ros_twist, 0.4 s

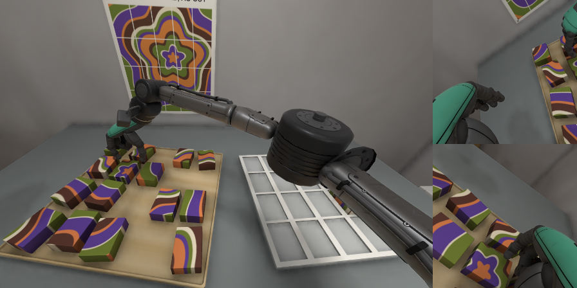R 587 163 82, -1 0 -100, 28 96 0, 39, tips 15 10 124, 15 83 125, 6 44 74, -10 40 66, -21 39 60. L 444 386 226, 0 0 -100, -100 -1 0, 96, tips 15 12 123, 21 -106 124, 4 -106 125, -13 -107 122, -28 -104 102. Base. Head -10 23. Camera 181 -15 388, 81 -16 -56, -17 -98 4

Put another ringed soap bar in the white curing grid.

right_twist: {linear: {x: 0.008, y: 0.050, z: -0.029}, angular: {x: -0.01, y: 0.00, z: -0.01}}
right_gripper: {position: 0.039}
right_thumb: {thumb_x: 0.000, thumb_y: 0.000, thumb_z: 0.000}
right_index: {index_x: 0.000, index_y: 0.000, index_z: 0.000}
right_middle: {middle_x: 0.000, middle_y: 0.000, middle_z: 0.000}
right_ring: {ring_x: 0.000, ring_y: 0.000, ring_z: 0.000}
right_little: {little_x: 0.000, little_y: 0.000, little_z: 0.000}
left_twist: {linear: {x: 0.000, y: 0.000, z: 0.000}, angular: {x: 0.00, y: 0.00, z: 0.00}}
left_gripper: {position: 0.096}
left_thumb: {thumb_x: 0.000, thumb_y: 0.000, thumb_z: 0.000}
left_index: {index_x: 0.000, index_y: 0.000, index_z: 0.000}
left_middle: {middle_x: 0.000, middle_y: 0.000, middle_z: 0.000}
left_ring: {ring_x: 0.000, ring_y: 0.000, ring_z: 0.000}
left_little: {little_x: 0.000, little_y: 0.000, little_z: 0.000}
cmd_vel: {linear: {x: 0.000, y: 0.000}, angular: {z: 0.000}}
head: {pan: 0.00, tilt: 0.00}
